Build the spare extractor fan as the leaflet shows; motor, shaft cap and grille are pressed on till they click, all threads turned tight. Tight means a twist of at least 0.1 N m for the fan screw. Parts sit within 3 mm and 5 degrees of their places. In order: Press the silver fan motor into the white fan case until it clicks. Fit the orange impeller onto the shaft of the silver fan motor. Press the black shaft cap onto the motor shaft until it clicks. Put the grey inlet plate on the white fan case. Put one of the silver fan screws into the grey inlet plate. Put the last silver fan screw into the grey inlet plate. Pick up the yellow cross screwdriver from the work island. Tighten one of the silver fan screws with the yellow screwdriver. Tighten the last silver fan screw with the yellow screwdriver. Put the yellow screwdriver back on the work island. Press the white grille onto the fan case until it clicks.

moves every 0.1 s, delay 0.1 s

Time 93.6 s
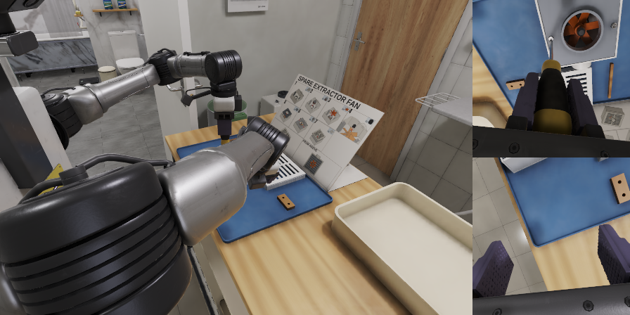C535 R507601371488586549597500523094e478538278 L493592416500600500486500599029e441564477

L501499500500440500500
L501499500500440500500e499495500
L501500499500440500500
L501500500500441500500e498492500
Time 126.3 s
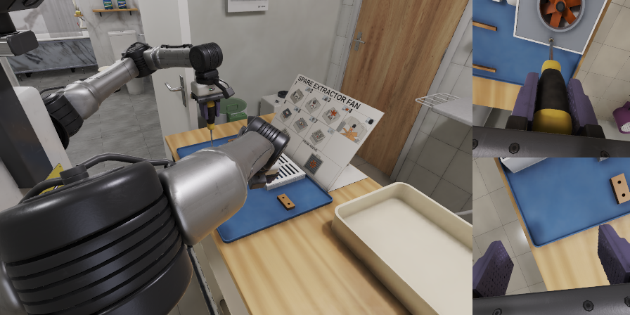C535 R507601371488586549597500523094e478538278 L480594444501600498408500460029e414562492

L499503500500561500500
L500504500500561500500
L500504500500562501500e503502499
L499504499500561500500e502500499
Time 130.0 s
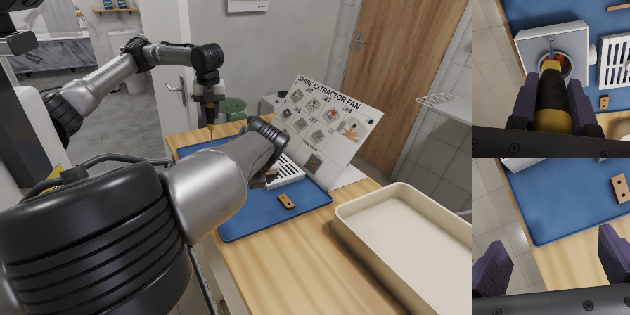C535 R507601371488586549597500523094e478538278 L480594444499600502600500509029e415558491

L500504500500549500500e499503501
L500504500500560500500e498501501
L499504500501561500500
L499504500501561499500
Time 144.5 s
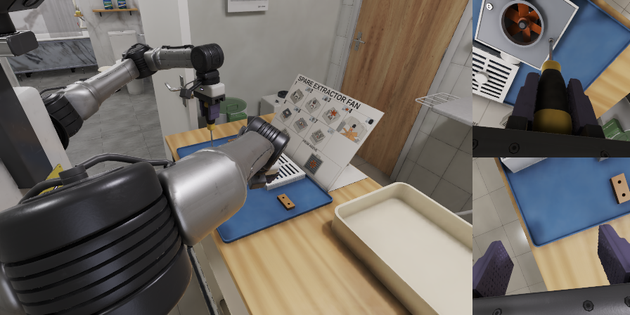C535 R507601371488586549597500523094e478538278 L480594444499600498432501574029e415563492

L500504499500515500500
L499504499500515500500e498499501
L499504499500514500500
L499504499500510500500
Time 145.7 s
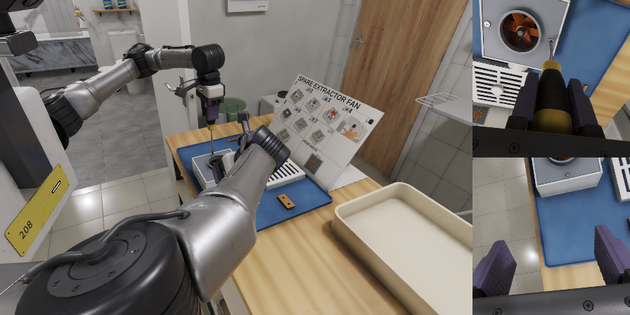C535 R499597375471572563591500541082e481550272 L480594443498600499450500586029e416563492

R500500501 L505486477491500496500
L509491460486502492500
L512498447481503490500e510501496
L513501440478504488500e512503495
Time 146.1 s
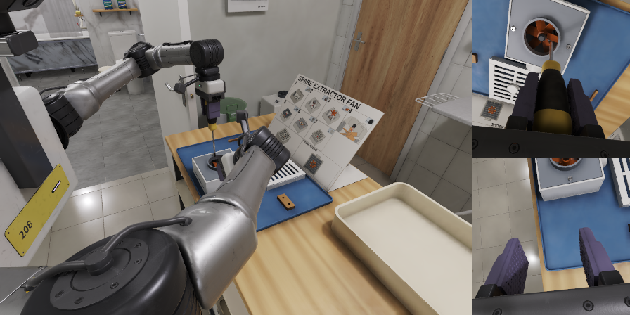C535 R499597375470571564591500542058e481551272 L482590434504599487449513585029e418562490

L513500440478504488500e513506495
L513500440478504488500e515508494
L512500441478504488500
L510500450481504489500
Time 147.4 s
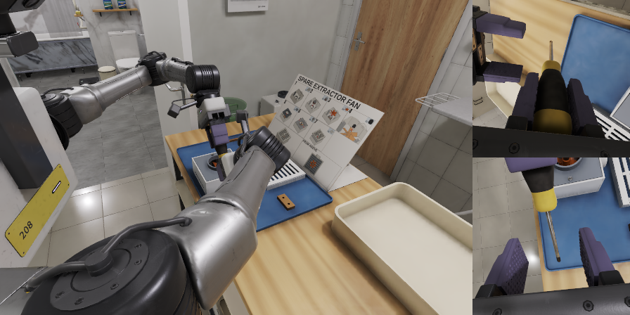C535 R499597375470571564591500542058e481551272 L491590393526575439467566568029e430568485

hold
hold
hold
R496510509501499500460
R492520517501499500460
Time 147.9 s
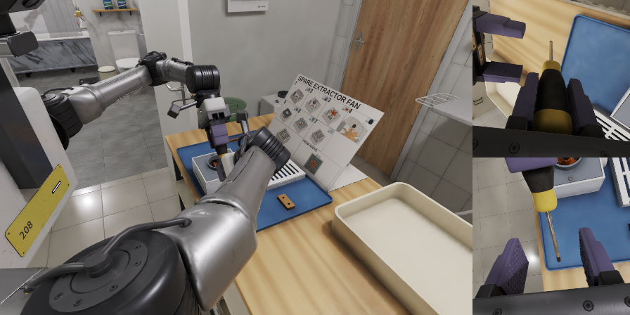C535 R499597375470571564591500542058e481551271 L491590393526575439467566568029e430568485

R490523520500500500460
R492517516
R496511509500500500460
R499504503500500500460
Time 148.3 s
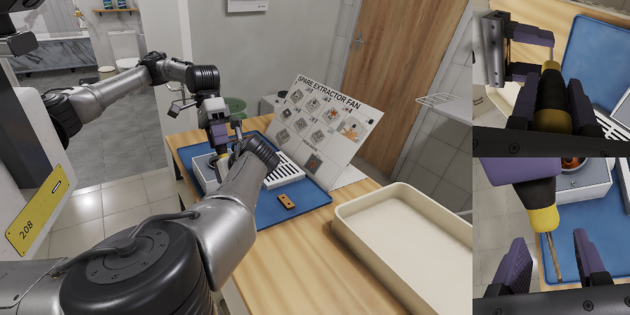C535 R495605382470570564590500543042e483554277 L491590393526575439467566568029e430568485

R500500500500500500466
hold
hold
hold
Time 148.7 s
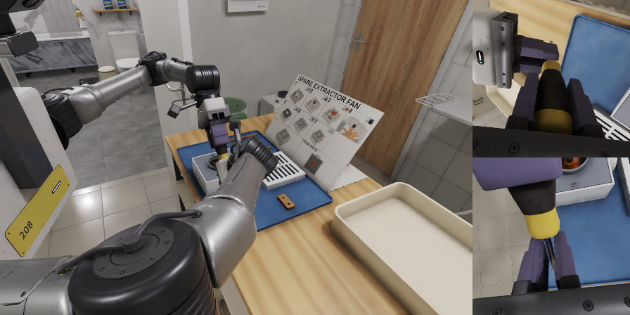C535 R495606383470570564590500543006e483555278 L491590393526575439467566568029e430568485

hold
R500499500 L500499501500500500527
hold
hold
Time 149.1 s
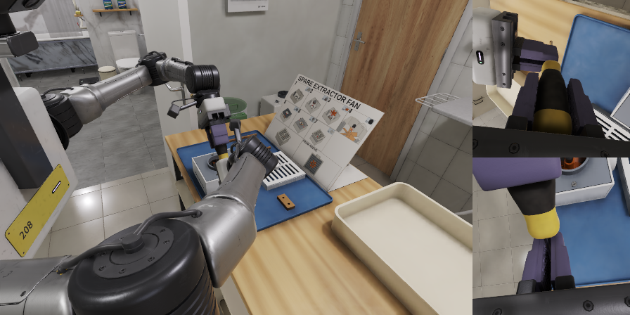C535 R495605383470570564590500543005e483555278 L491590393526575439467566568030e430568485

hold
hold
R502501498 L500499501
R510507488497498498500 L498494505
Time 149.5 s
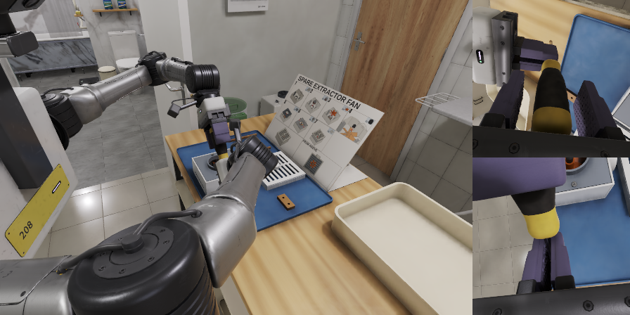C535 R495605383470570564590500543005e483555278 L491590393526575439467566568056e430568485

R521514475493496495500 L496489509
R530520464490495492500 L495484514
R535523457488494491500 L496484518501499501500
R537524455487493491500 L508497524504495504500e493494503
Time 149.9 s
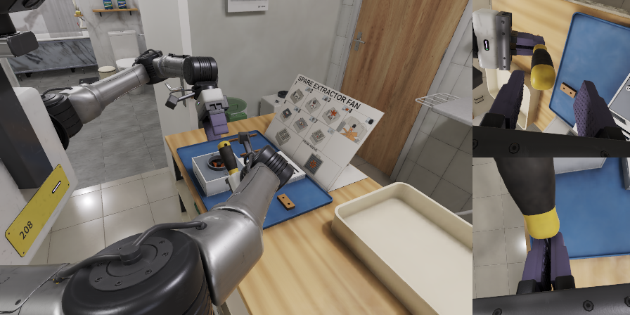C535 R505612371472579555588498548005e483555276 L489585397526575439467566568056e427567487

R537524455487493491500 L521513528507490507500
R538524455487493491500 L529524528509487509500
R538524455487493490500 L532529527509486510500
R538525455487493490500 L533532527509486510500
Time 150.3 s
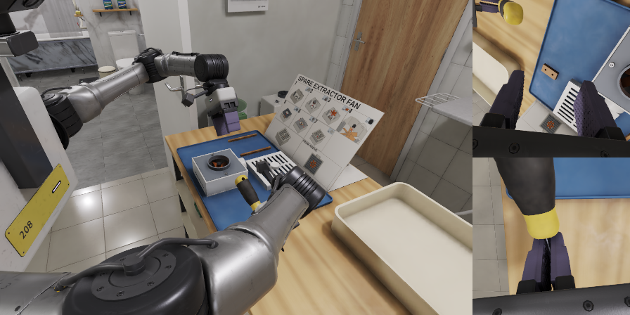C535 R520622352478591536582497558005e483557273 L498591409526583451451555568056e426566487

R538524455487493491500 L533532527510486509500
R538524455488493491500 L532531527510486509500e520499487
R538523456488493490500 L532531527510486509500
R538524455487493490500 L532530527509486509500
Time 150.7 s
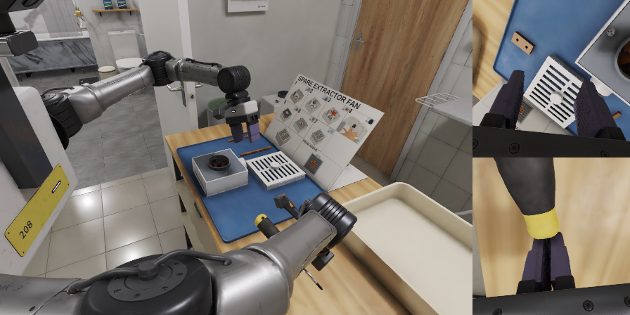C535 R536632333488598517575497566005e484560274 L511604420521592468431538562056e434567483

R536523458487493491500 L531531526509486510500
R527521469491495493500 L531531526510486510500
R517520481494497495500e502518502 L532531526510486509500
R508518491 L532530526510486509500
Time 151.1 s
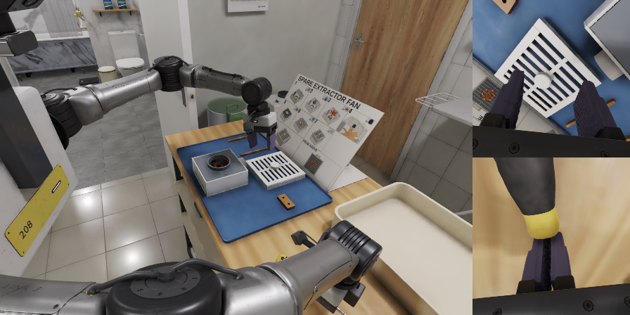C535 R549641318499600502569500573005e485566276 L525617431512598484416519550056e444569475

R502516497 L530529526510487509500e531506468
R500512501 L525525522508489508500
R501509501 L520518516506491505500
R500505501 L511510508504495503500
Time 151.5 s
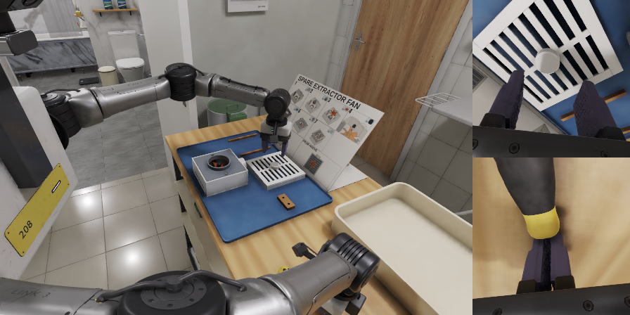C535 R550648317500600500568500573005e485572276 L536628441501600497407502536056e455572463

hold
hold
L500500501
hold
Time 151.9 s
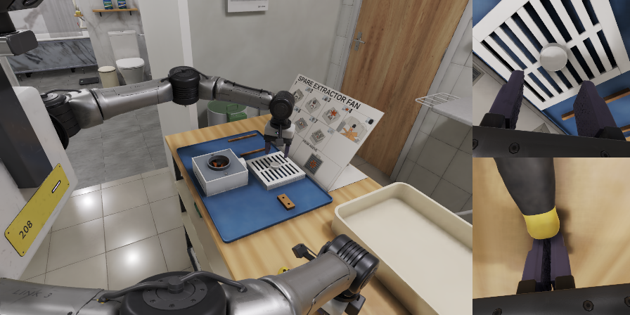C535 R550648317500600500568500573005e485573277 L538629443500600500406500533056e458573459

hold
R500500500500500500523 L498514493
R500499500 L495528487
L495531489
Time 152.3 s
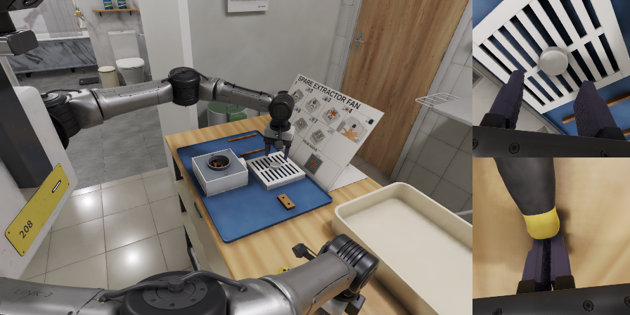C535 R551648317500600500568500573005e485573277 L537633441500600500406500533056e458574459

L498523495
L501513500
R500498500
R500487500 L500500500
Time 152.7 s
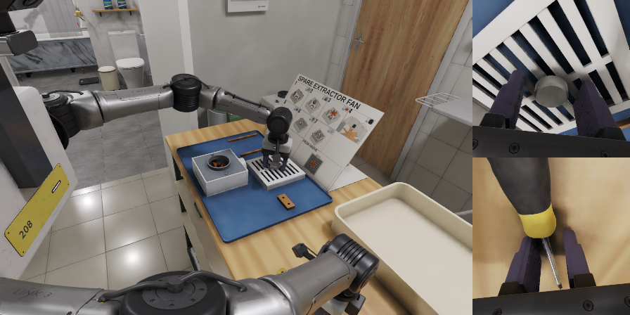C535 R550648317500600500568500573028e486572277 L537641439500600500406500534056e459580458

R500473500
R501458500
R500453499
R500467500
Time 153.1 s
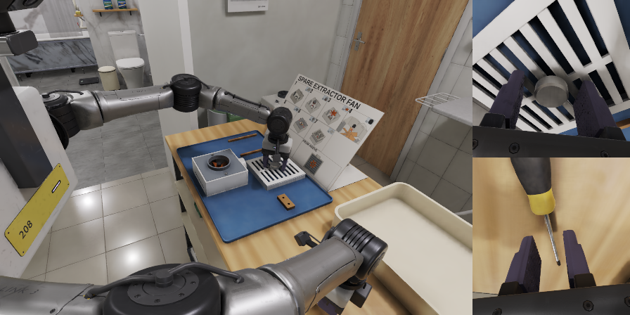C535 R551635317500600500568500573028e485566275 L537641439500600500406500534056e459580458

hold
hold
hold
L500501500500500500460
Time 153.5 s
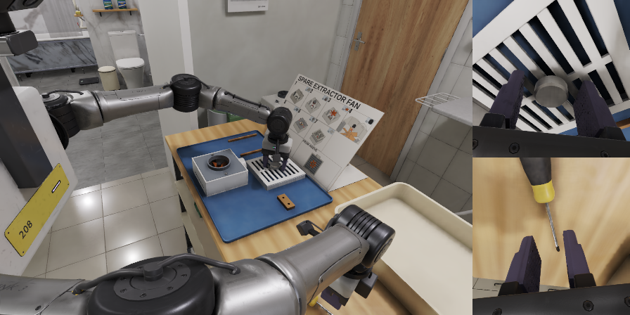C535 R550630317500600500568500573028e484562274 L537641439500600500406500533056e459580458

L500501500500500500460
L500501500500500500460
hold
hold
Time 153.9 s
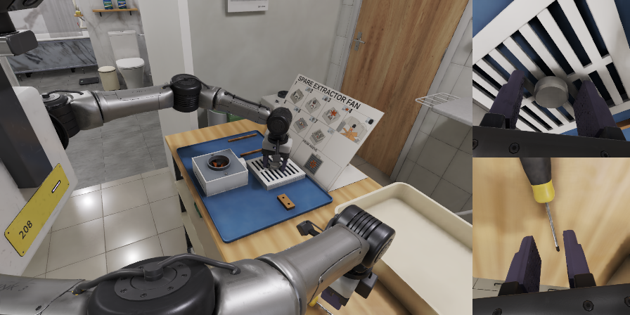C535 R550630317500600500568500573028e484562274 L537642439500600500406500533054e459580458

L500500500500500500460
L500500500500500500460
L500498500
L500489500
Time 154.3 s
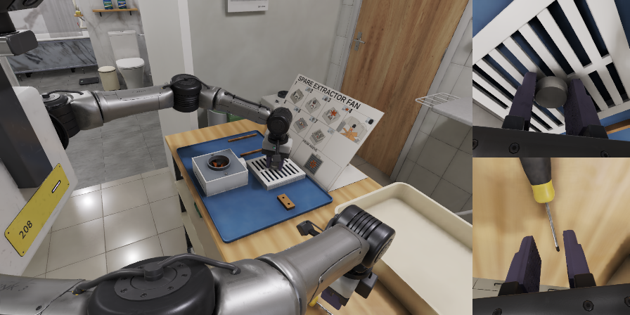C535 R550630317500600500568500573028e484562274 L537642439500600500406500534033e459580458

L500477500e498486504
L498460500e497477505
L493449499500500501500e493473508
L473460495e482477522
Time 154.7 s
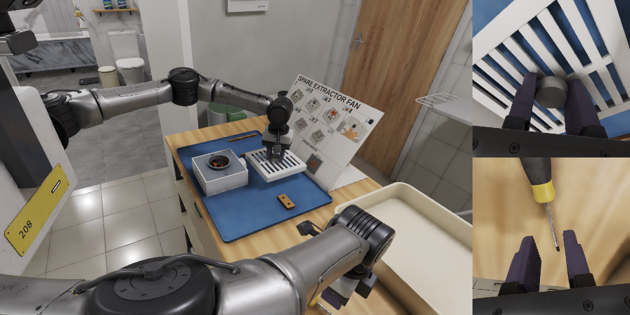C535 R550630317500600500568500573028e484562274 L536630439500600500406500533033e458575460

L452479490500500502500e470484534
L440492488e465490537
L438495487500500502500e465493533
L439495487e466494529
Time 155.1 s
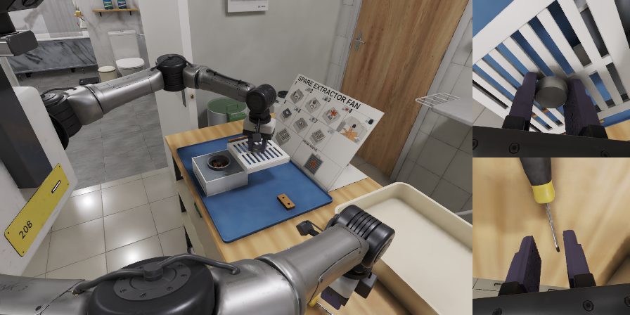C535 R550630317500600500568500573028e484562274 L516621435498600501406498533033e447567472

L440496487500500502500
L444500488500500502500
L453505490500500502500
L472510494
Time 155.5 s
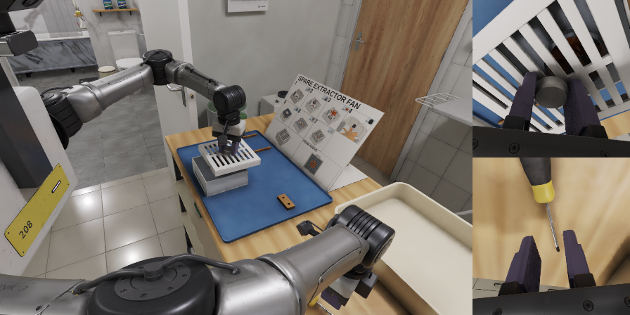C535 R550630317500600500568500573028e484562274 L492620430497600501406497533033e434566482

L490512497
L499509499
hold
hold
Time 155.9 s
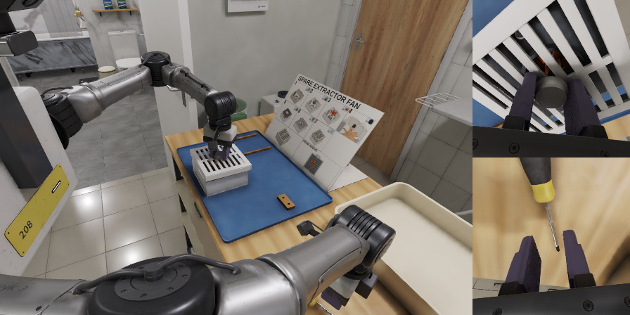C535 R550630317500600500568500573028e484562274 L488624429496600501406496533033e431568485

hold
L500501500
L500503501
L500505501
L499505501
